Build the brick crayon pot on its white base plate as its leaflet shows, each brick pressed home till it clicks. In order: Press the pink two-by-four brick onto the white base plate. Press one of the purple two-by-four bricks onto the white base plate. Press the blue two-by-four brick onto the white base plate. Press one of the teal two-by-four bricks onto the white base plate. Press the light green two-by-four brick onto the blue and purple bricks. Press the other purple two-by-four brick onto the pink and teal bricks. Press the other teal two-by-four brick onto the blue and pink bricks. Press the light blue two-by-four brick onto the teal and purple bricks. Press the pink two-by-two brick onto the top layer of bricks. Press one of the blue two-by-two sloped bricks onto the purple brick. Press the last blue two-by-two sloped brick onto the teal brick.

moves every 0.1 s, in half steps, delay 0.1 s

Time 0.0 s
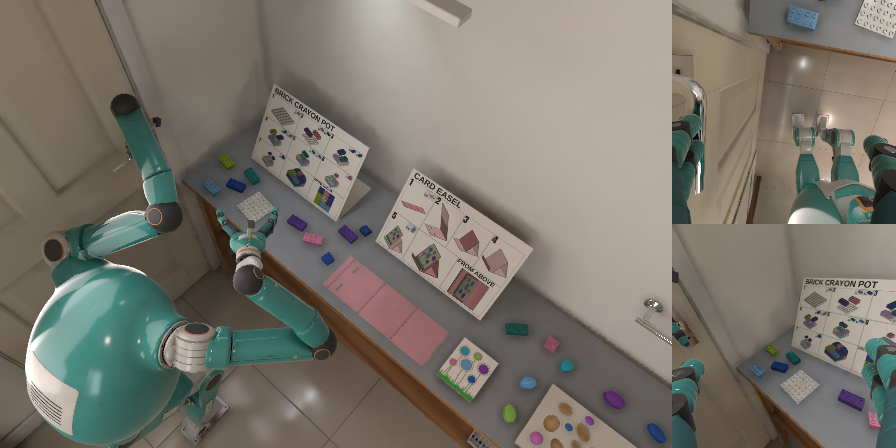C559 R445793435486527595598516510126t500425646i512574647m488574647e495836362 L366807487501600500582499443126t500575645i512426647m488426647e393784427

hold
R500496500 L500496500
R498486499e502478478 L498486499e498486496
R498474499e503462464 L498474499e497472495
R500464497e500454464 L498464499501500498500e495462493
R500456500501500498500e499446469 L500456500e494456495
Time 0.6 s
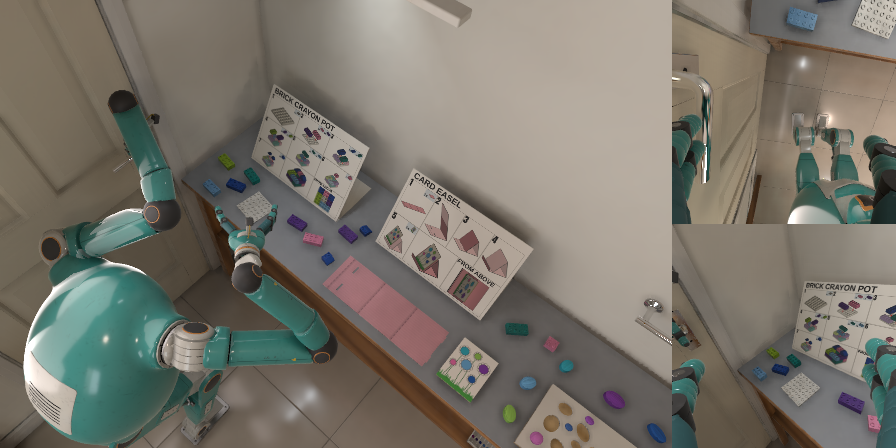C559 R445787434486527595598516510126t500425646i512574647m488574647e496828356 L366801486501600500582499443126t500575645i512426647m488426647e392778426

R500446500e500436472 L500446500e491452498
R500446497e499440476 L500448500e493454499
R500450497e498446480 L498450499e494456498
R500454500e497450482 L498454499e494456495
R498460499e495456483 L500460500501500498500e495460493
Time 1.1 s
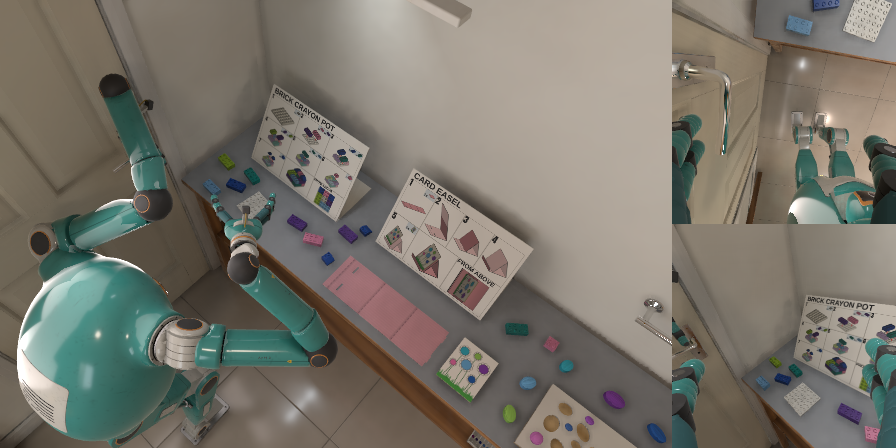C559 R444773434487526596598515510126t500425646i512574647m488574647e495811350 L366787486501600500582499443126t500575645i512426647m488426647e390765426

R498460499e495458483 L500460500e495460493
R498456499503500500500e494456485 L500456497e494458495
R500458500e493458484 L498458499e494460495
R498456499e493452484 L498458499e494458495
R500456497e491452482 L500456500e492458494
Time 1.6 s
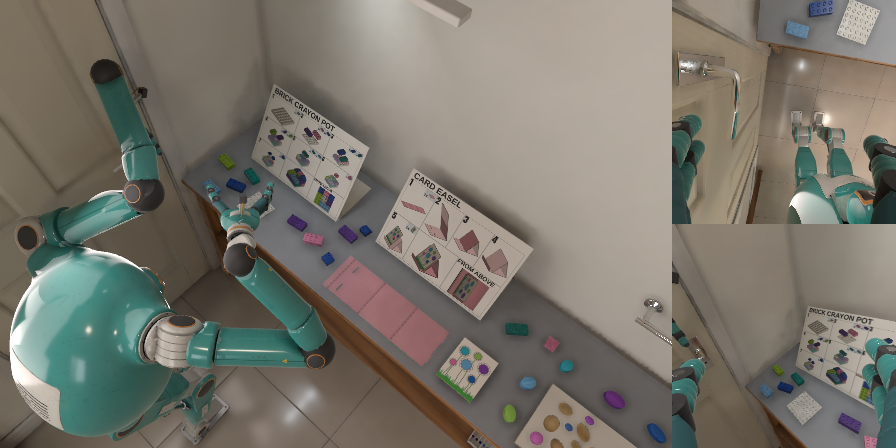C559 R444760434486525596598514510126t500425646i512574647m488574647e493799345 L366774486502600501582499443126t500575645i512426647m488426647e388753425

R501460498e489456481 L500460500e492460494
R500460500e489456481 L498460499503500500500e491460492
R500462500e488458480 L500460500e489460491
R500464500e486460479 L500464500500500500500e487462494
R503470503e483462479 L502470501e484462495
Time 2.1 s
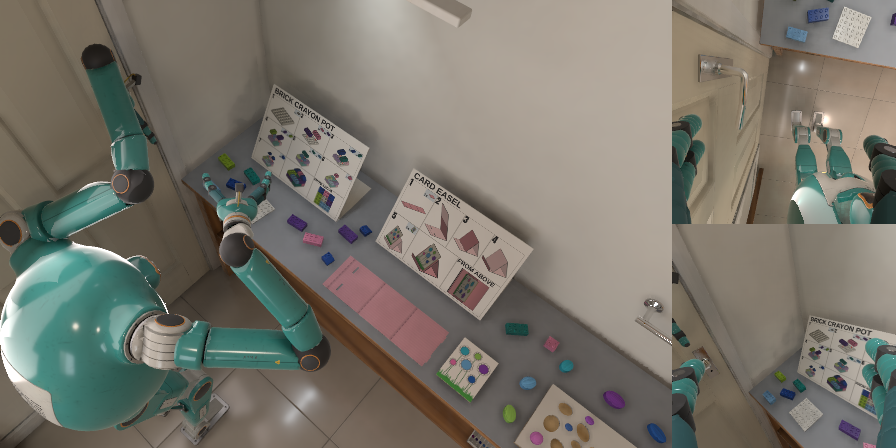C559 R444749433486525596598514510126t500425646i512574647m488574647e490787340 L365763486502600502582500443126t500575645i512426647m488426647e385742423

R503482505497502500500e482472478 L502482504497500500500e484470495
R505496507496502502500e485484483 L505496507496500502500e487482497
R505504507e493496489 L503506505
R505510504
R501498498
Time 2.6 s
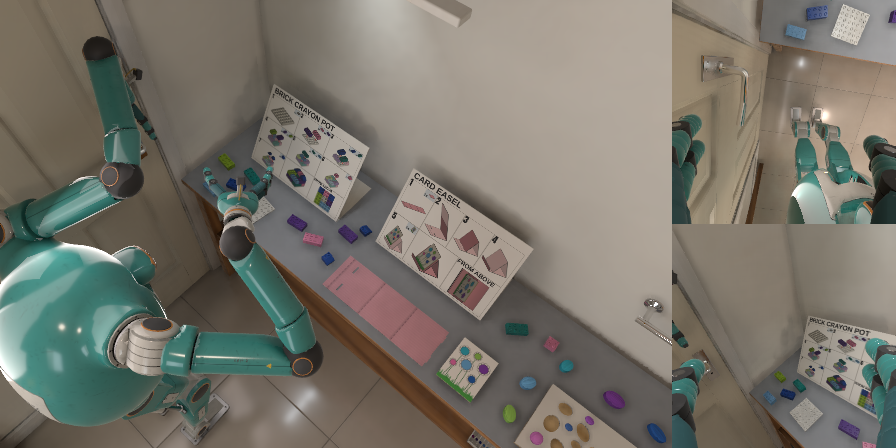C559 R445749435487527595598516509126t500425646i512574647m488574647e487784337 L366763487500600499582499443126t500575645i512426647m488426647e382738423

hold
L498494499
R498496499
B502497501
B506493503
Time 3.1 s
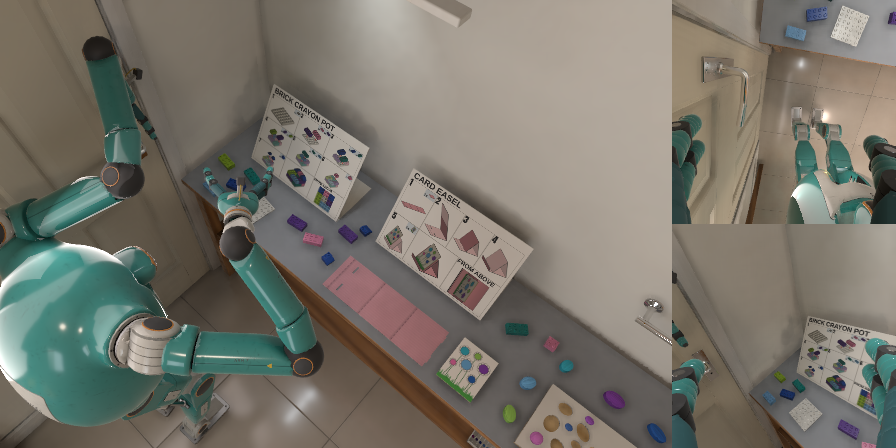C559 R445748435487527595598515509126t500425646i512574647m488574647e488783337 L366762487501600500582499443126t500575645i512426647m488426647e383738423

B510488505
B513484507
B515481508
B518478510
B521474511
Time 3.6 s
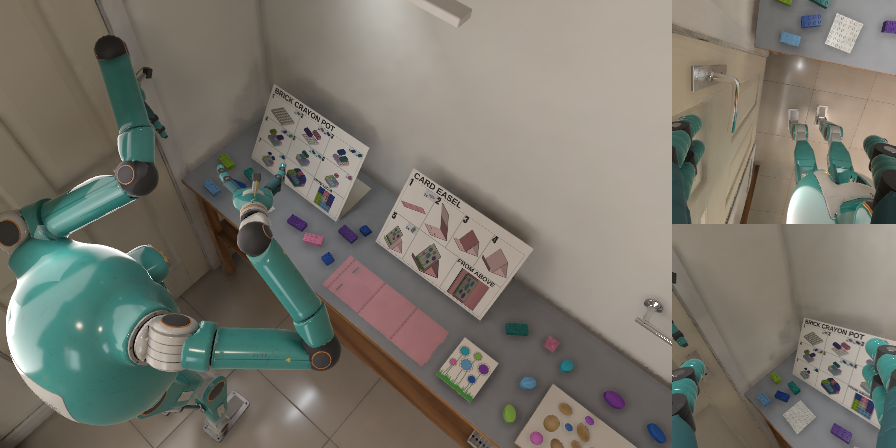C559 R455748438484527595598515512126t500425646i512574647m488574647e500783342 L375762488501600500584499446126t500575645i512426647m488426647e393738425

B523471512
B525469513
B527467514
B528466515
B529465516
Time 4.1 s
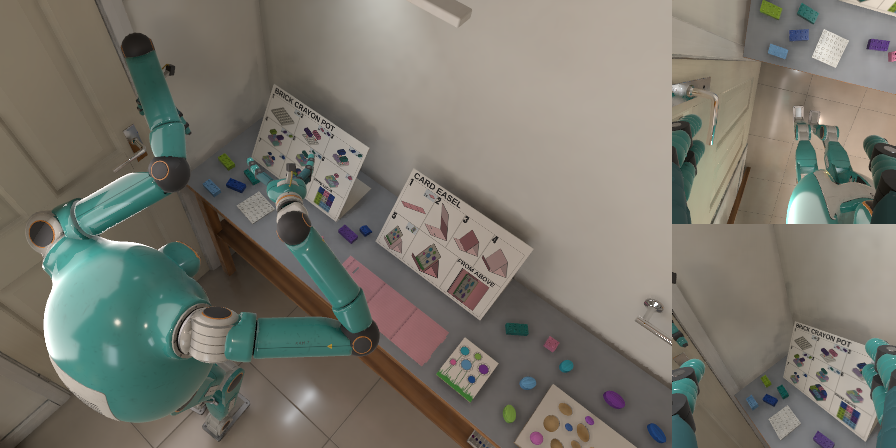C559 R473748446479527594597515517126t500425646i512574647m488574647e524783351 L391762491501600500587499450126t500575645i512426647m488426647e412737429

B530464516
B530463516
B530463516
B529464516
B528465515
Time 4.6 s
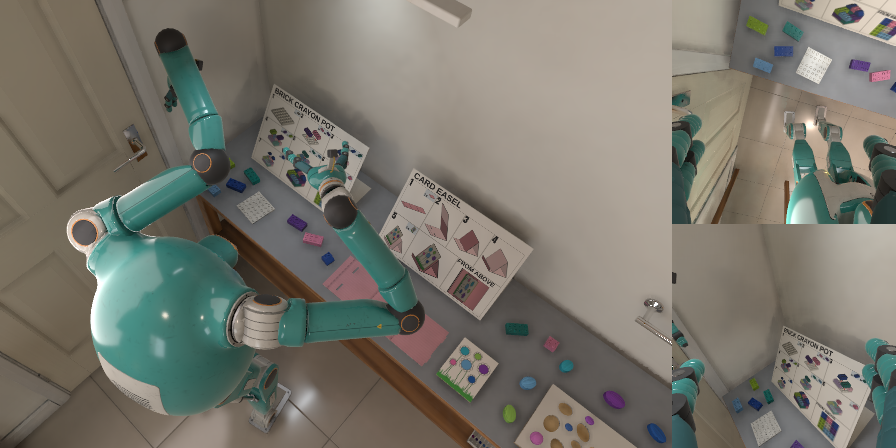C559 R495748456473527593596516523126t500425646i512574647m488574647e550783365 L409762496501600500590499456126t500575645i512426647m488426647e434737435

B527467514
B526469514
B524471513
B521474511
B518477510
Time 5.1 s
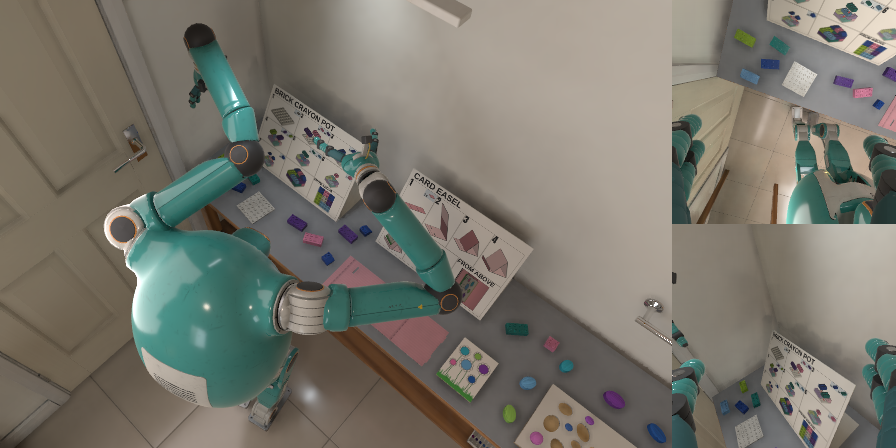C559 R513748466468527591595516528126t500425646i512574647m488574647e572783377 L426762501501600500592499461126t500575645i512426647m488426647e452737441

B516480509
B513484507
B510488505
B507492503
B503496502
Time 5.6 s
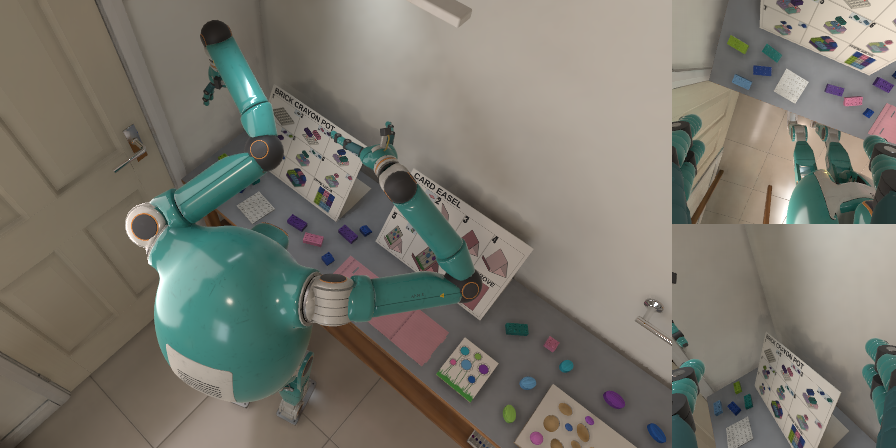C559 R520748470466527590594516530126t500425646i512574647m488574647e582783383 L432762504501600500593499463126t500575645i512426647m488426647e461737444

hold
hold
hold
hold
L496502505503500500500t500499500i500501500m500501500
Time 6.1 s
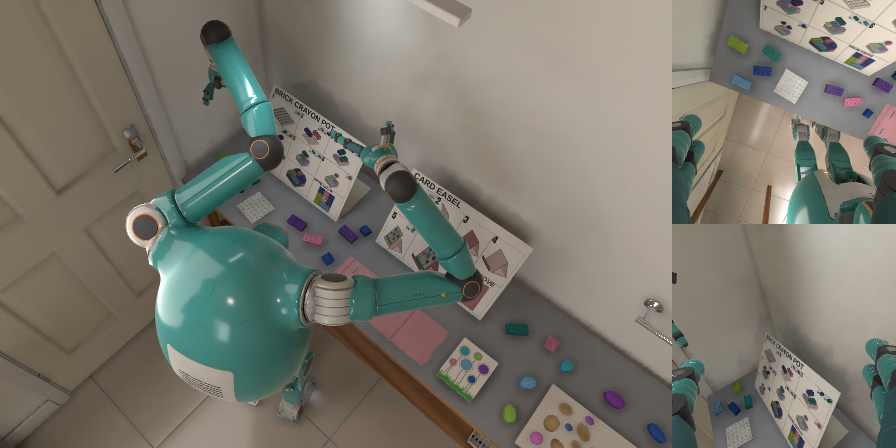C559 R519748470466527590594516531126t500425646i512574647m488574647e582783383 L431762504501600500593499463126t500575645i512426647m488426647e461737444

L474514520520500498500t500491500i500509500m500509500e500486487
L446528539537500496500t500488500i500512500m500512500e501476473
L421542557553500494500t500489500i500511500m500511500e503490484
L408552570563500495500t500492500i500511500m500511500e502508504
L419548563557500497500t500493500i500511500m500511500
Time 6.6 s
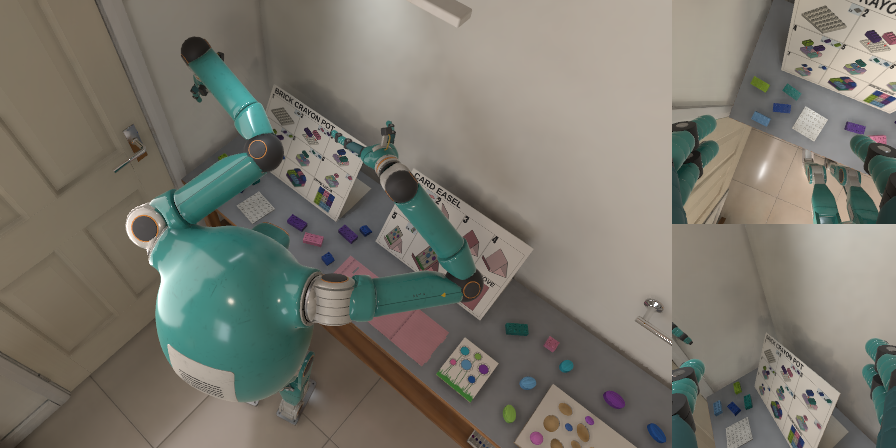C559 R519748470466527590594515531126t500425646i512574647m488574647e582783383 L416771517506593537593508464105t500562646i512440647m488440647e461735442

L439534544542498498500t500494500i500511500m500511500
L467516522524498499500t500494500i500511500m500511500
Lt500494500i500511500m500511500
Lt500493500i500504500m500504500
L500500500t500492500i500504500m500504500
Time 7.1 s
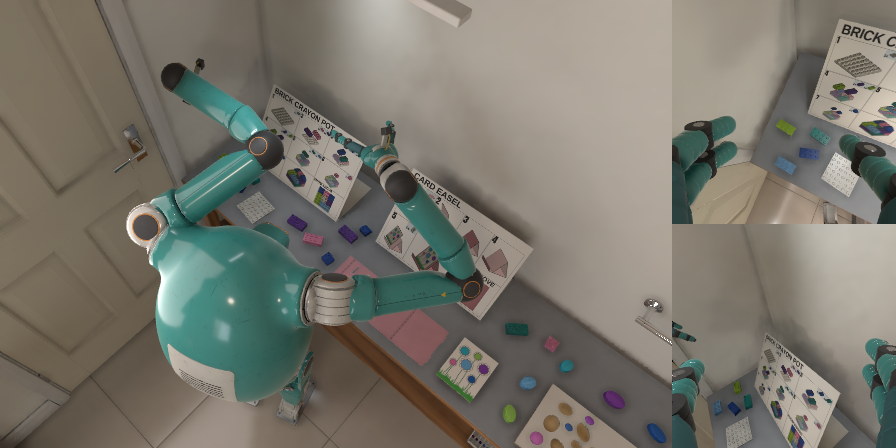C559 R519748470466527590594515531126t500425646i512574647m488574647e582783383 L408775523507584554593514467079t500551646i512455647m488455647e461737445

L498500506500500503500t500491500i500503500m500503500
L493498528501496518500t500500499
L486498556501490534500t500490499i500512499m500512499
L482498583501484550500t500498500i500501500m500501500
L478498598502482558500t500497500e499566540
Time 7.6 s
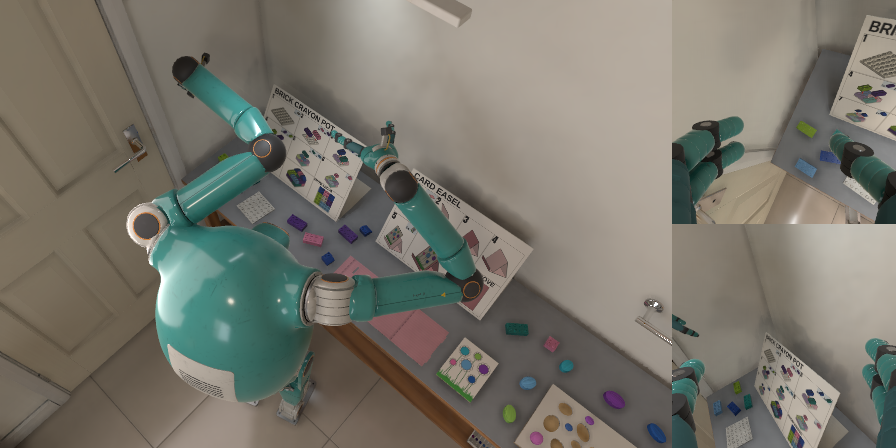C559 R519748470466527590594515530126t500425646i512574647m488574647e582783383 L404775535483582554590536473062t500542645i512463646m488463646e462746449

L479500586503486551500e493556538
L484498561504490537500
L491498531502494520500
hold
hold
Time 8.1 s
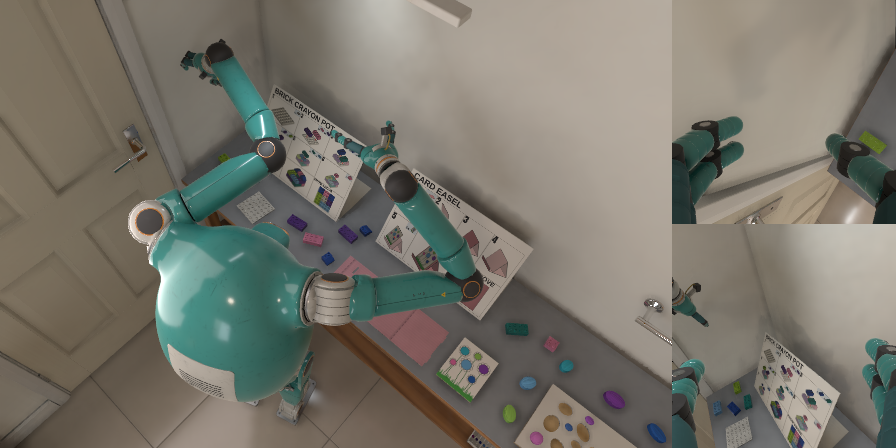C559 R519748470466527590594515531126t500425646i512574647m488574647e582783383 L400774549456573553578560481067t500543646i512459647m488459647e460755456

hold
hold
Le500526510
Le498550519
Le492558522
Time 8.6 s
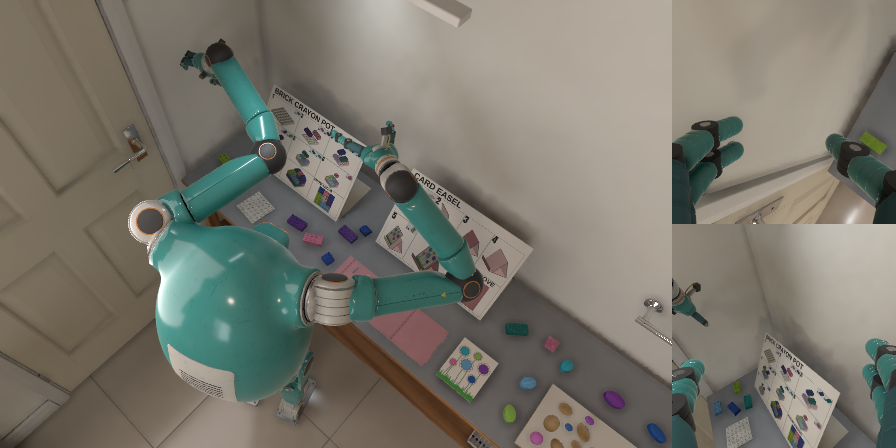C559 R519748470466527590594516531126t500425646i512574647m488574647e582783383 L401774548456573553578560481067t500543646i512459647m488459647e460761458

Le487556523
L497500500e483556525
Le479556526
Le476554527
Le472552526
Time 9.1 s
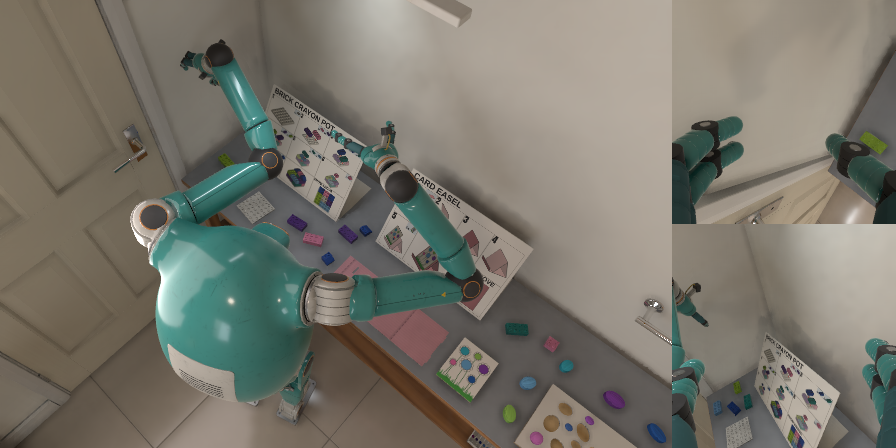C559 R519748470466527590594515531126t500425646i512574647m488574647e582783383 L401774549457573553578560481067t500543646i512459647m488459647e455776465

L500502500e467552528
Le463546527
Le459546529
L500500500500500500500e456542529
Le452540528
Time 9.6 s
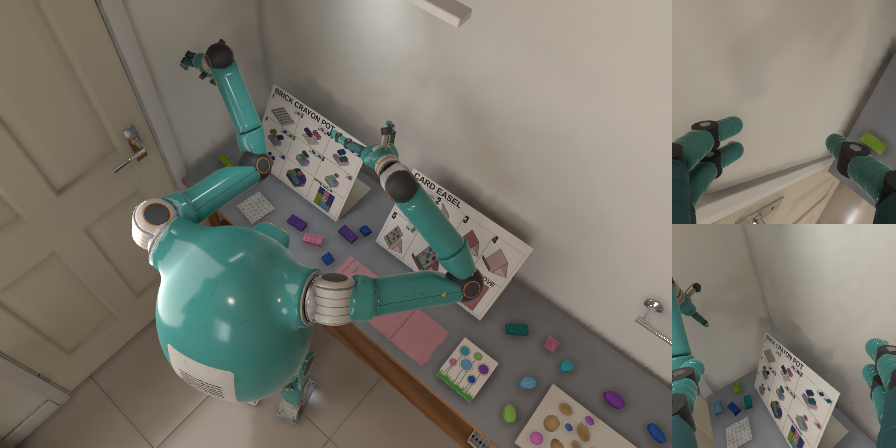C559 R519748470466527590594516531126t500425646i512574647m488574647e582783383 L401774548456573553578560481067t500543646i512459647m488459647e445789473

L500500500500500500500e446534529
Le447528527
hold
Le487504507
L500498500
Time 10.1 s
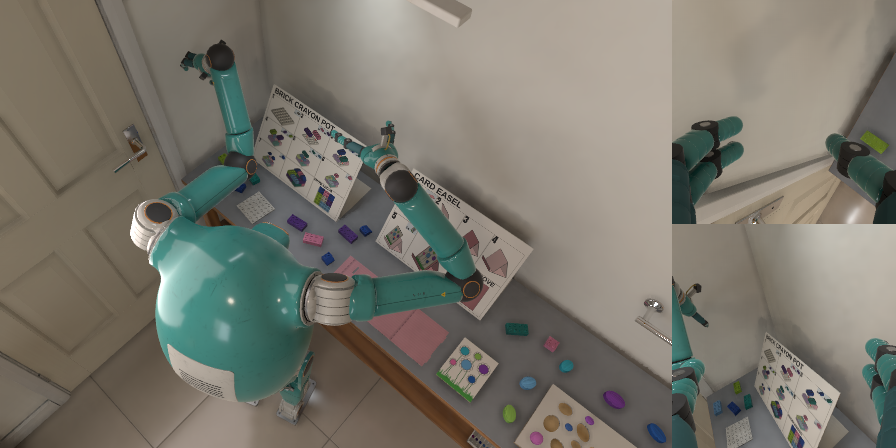C559 R519748470466527590594515531126t500425646i512574647m488574647e582783383 L401774549456573553577560481067t500543646i512459647m488459647e435795478

hold
hold
L520498511511498522500e526518477
L541494520523494544500e534546461
L563492527535492564500
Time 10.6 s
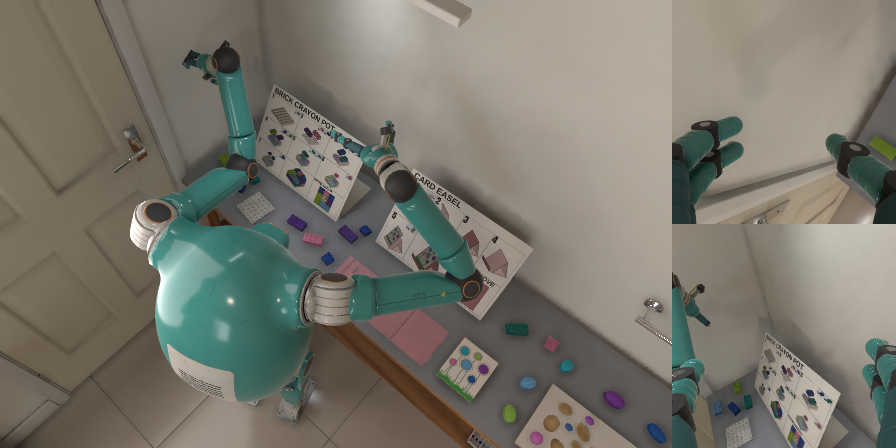C559 R519748470466527590594516531126t500425646i512574647m488574647e582783383 L404773551444560558567573488067t500543646i512459647m488459647e438800474

L574488536545492578500
L577490541547492582500
L573494540544492579500
L558496534537494566500
L540498524526496547500
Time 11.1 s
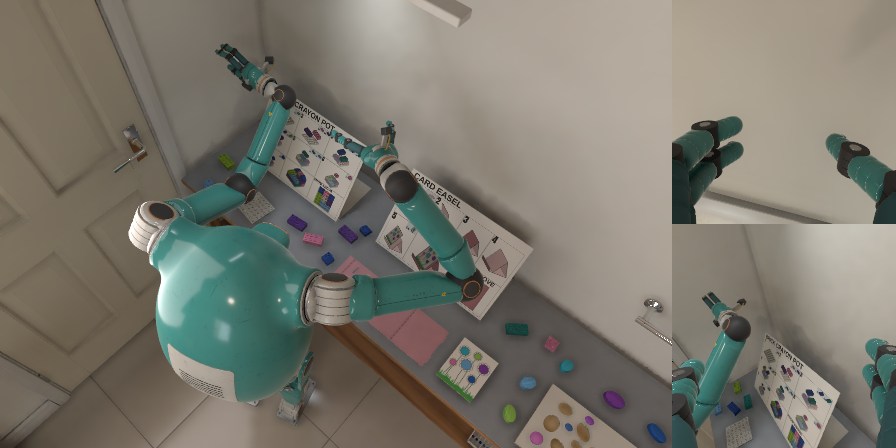C559 R519748470466527590594515530126t500425646i512574647m488574647e582783383 L424769561423480560500595531067t500543646i512459647m488459647e431815471

L520498511514498524500
hold
hold
hold
hold
hold
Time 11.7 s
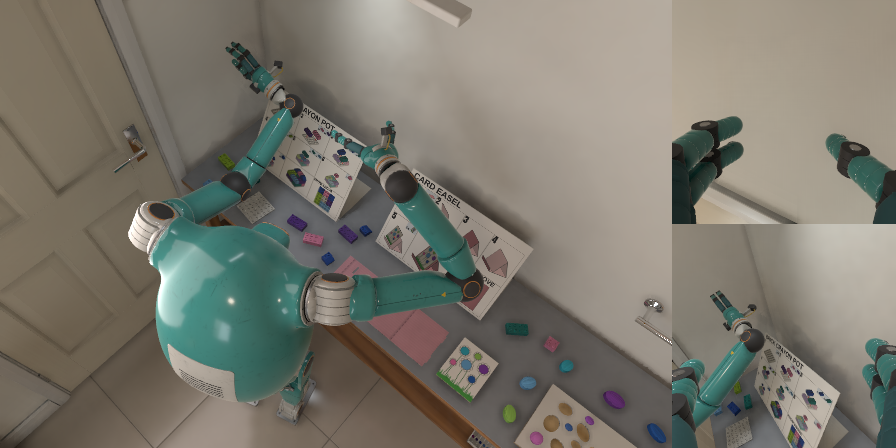C559 R519748470466527590594515531126t500425646i512574647m488574647e582783383 L425768562424473559494594534067t500543646i512459647m488459647e429815472

Le491498505
Le475496516
L499500502e467492522
Le466490524
Le466486524
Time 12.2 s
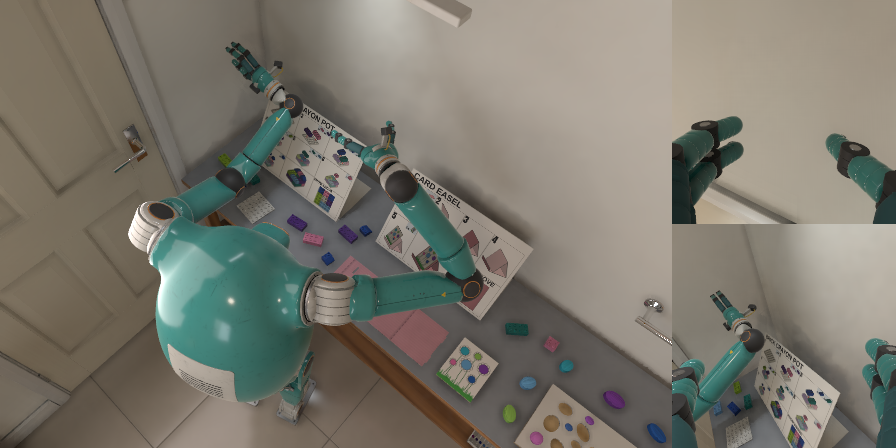C559 R519748470466527590594516531126t500425646i512574647m488574647e582783383 L425768562424473559494594534067t500543646i512459647m488459647e423813476

Le466484524
Le468482521
hold
hold
L500502500
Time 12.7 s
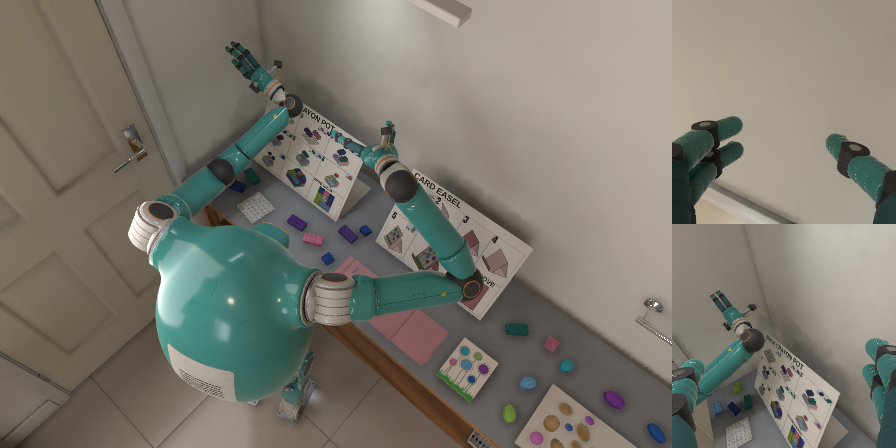C559 R519748470466527590594515531126t500425646i512574647m488574647e582783383 L425768562424473559494594534067t500543646i512459647m488459647e417810481

hold
hold
L503502487497514487500
L510506472494528472500
L513510459496542461500
L515514453498552455500e479560465
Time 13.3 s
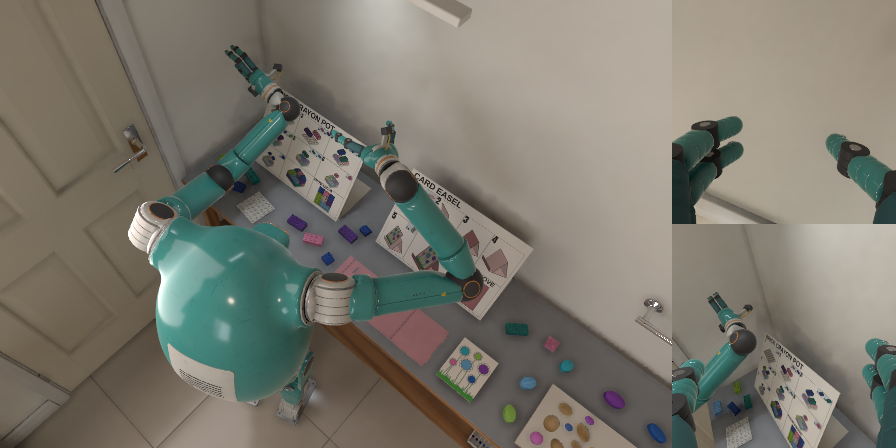C559 R520748470466527590594515531126t500425646i512574647m488574647e582783383 L428771555438492578523593529067t500543646i512459647m488459647e415818476

L513518452501558454500e471566459
L514518450508562455500e465568451
L513518449514562457500
L512516450519560461500
L509516461518548471500
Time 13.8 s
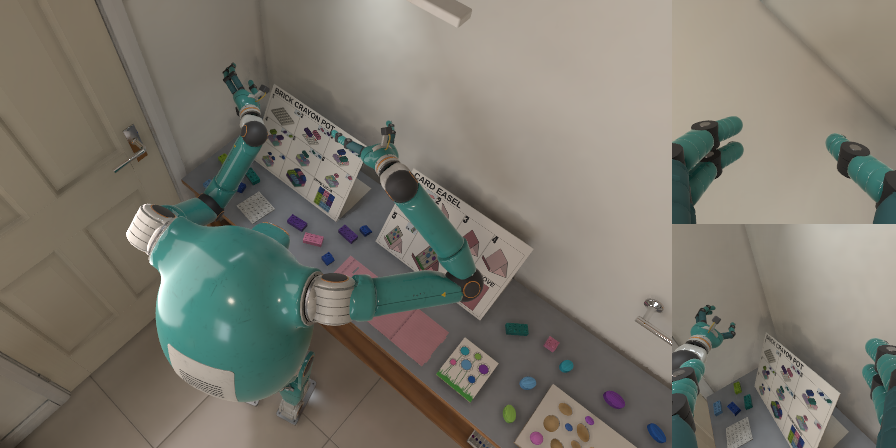C559 R519748470466527590594515531126t500425646i512574647m488574647e582783383 L432776544485499599566574511067t500543646i512459647m488459647e404837462

L507510472516534480500
L506506487510518488500
L503504497503506497500
hold
L500500500
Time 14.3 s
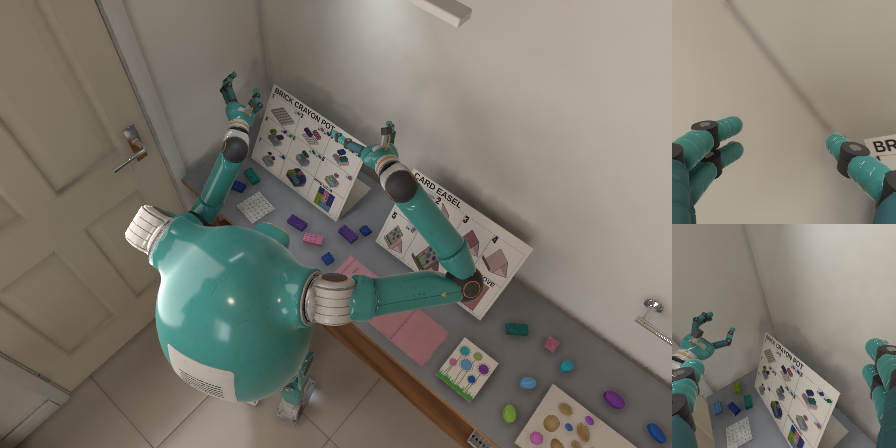C559 R519748470466527590594515531126t500425646i512574647m488574647e582783383 L433777540501492600574567505067t500543646i512459647m488459647e397842456

Le493498505
Le464486522
Le435472540
L499500502e424460547
Le426450548
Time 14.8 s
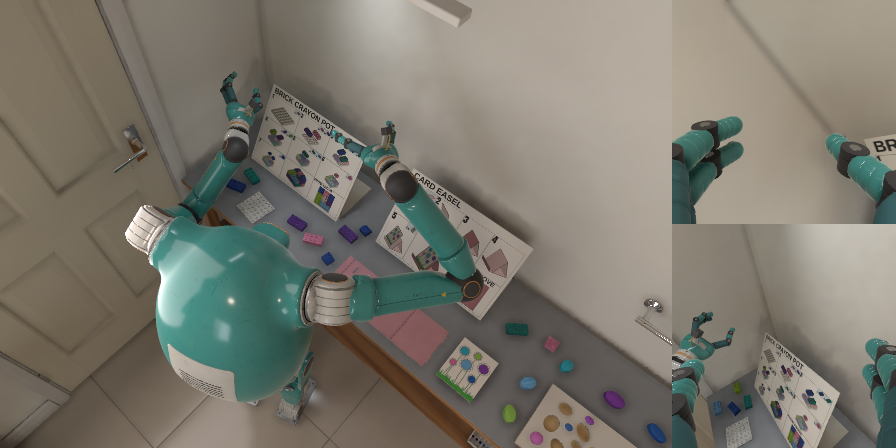C559 R519748470466527590594515531126t500425646i512574647m488574647e582783383 L433777540500492600574567505067t500543646i512459647m488459647e385837464

L499500502e430444546
Le435438543
Le442432540
Le447428537
Le452424534
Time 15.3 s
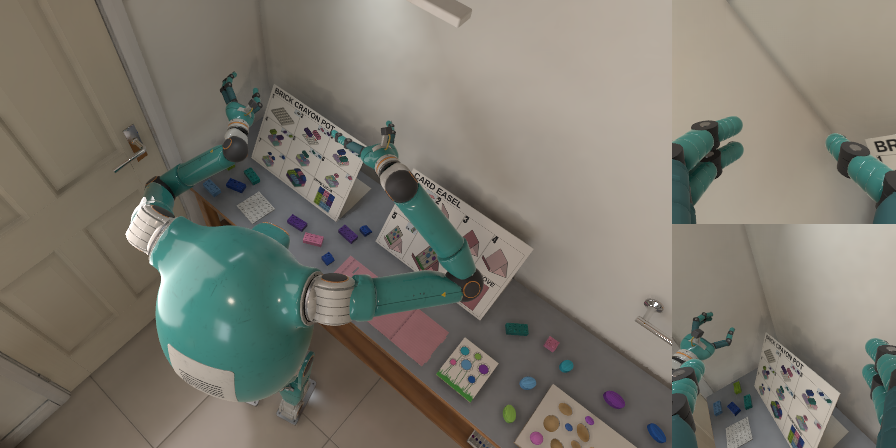C559 R519748470466527590594515531126t500425646i512574647m488574647e582783383 L433777540500492600574567505067t500543646i512459647m488459647e368819475

Le459422531
Le467422528
L499500502e473422524
Le478420521
Le483422517
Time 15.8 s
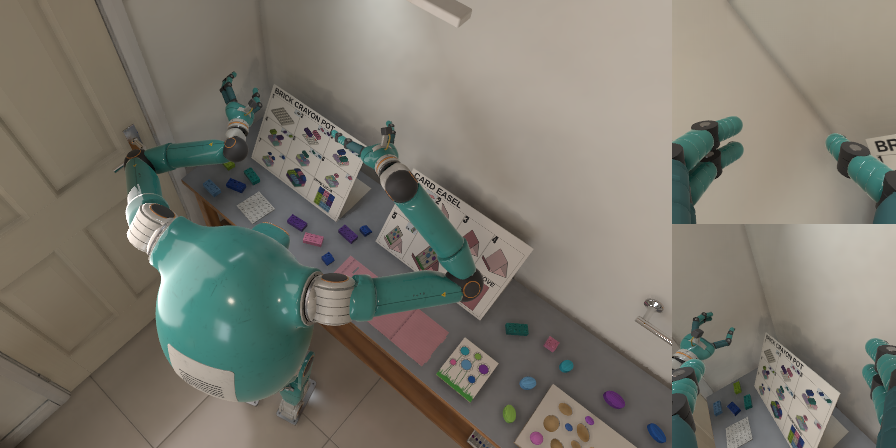C559 R519748470466527590594515531126t500425646i512574647m488574647e582783383 L433777540500492600574567505067t500543646i512459647m488459647e360798483

Le489424514
L500500500498500499500e493426512
Le497428510
L500500500e501430508
Le503432505
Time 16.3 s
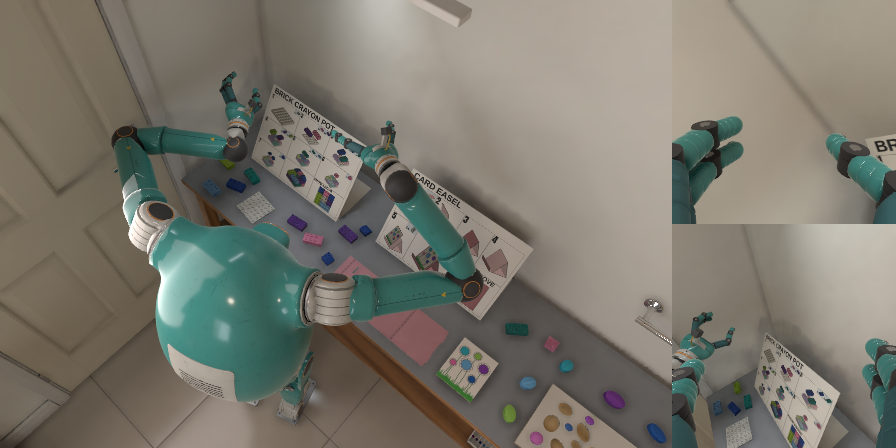C559 R519748470466527590594516531126t500425646i512574647m488574647e582783383 L433777540500492600574567505067t500543646i512459647m488459647e358778486

Le506436505
L500498500e510438503
Le512440502
Le514440498
Le517442498
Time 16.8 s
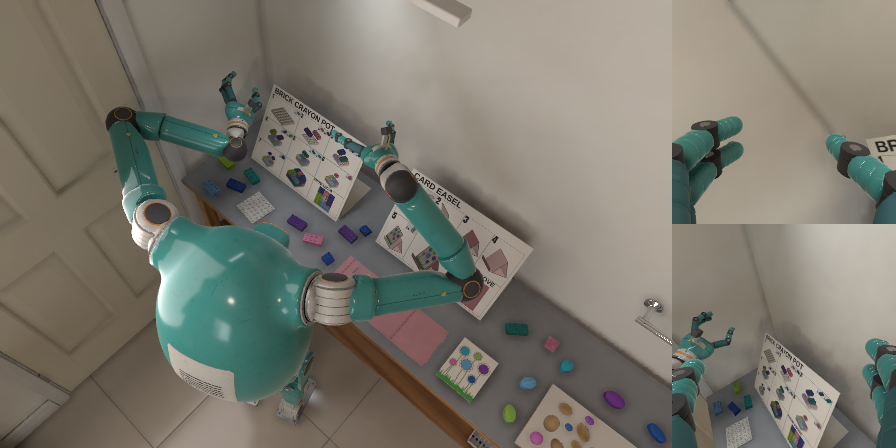C559 R519748470466527590594515531126t500425646i512574647m488574647e582783383 L433777540501492600574567505067t500543646i512459647m488459647e361761486

Le520442498
L499502502e521448496
Le515466497
hold
hold
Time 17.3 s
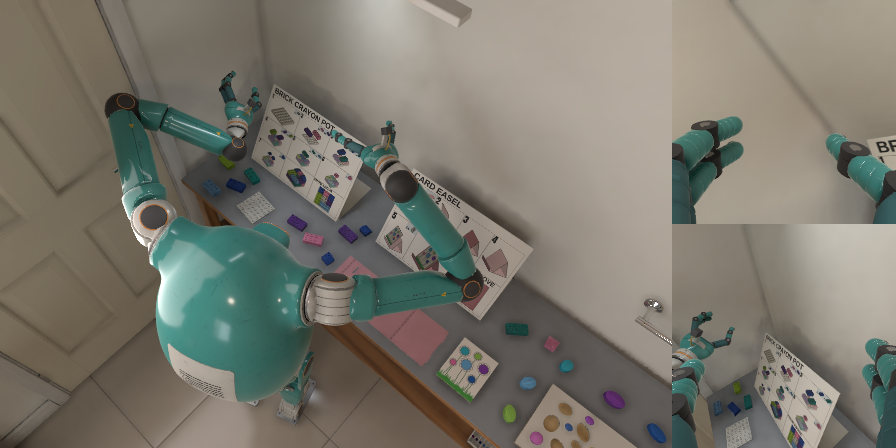C559 R519748470466527590594516531126t500425646i512574647m488574647e582783383 L433777540501492600574567505067t500543646i512459647m488459647e365750486

hold
L506504489479502507500e488498493
L514514476456504516500e483488489
L533534449444510522500e501476493
L550556425439516525500e524474502
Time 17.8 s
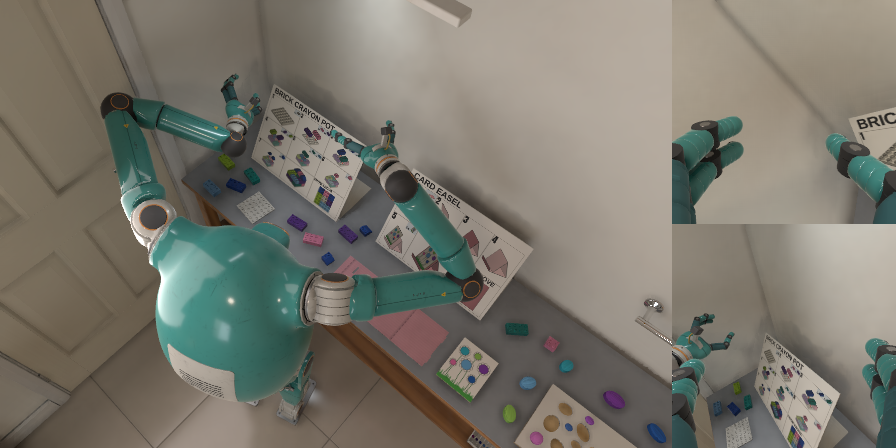C559 R519748470466527590594515531126t500425646i512574647m488574647e582783383 L437782534504519598566573483067t500543646i512459647m488459647e364747484

L559564414444518525500e541480510
L559570414448520523500e547490515
L559570417449524518500e544496512
L558574418448526517500e540502511
L558574421447530514500e535508510
